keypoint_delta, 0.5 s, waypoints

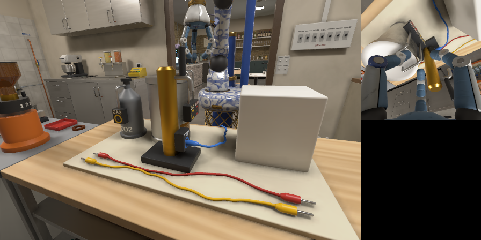R 56 -9 632, -3 100 -9, 10 -8 -99, 41, tips 0 -29 147, 25 14 147, -25 14 146. Base. Camera 1114, -1 34 94, 100 4 0

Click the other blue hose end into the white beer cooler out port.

R500500500500501504501500495t500500500i500501500m499500500 B426410502
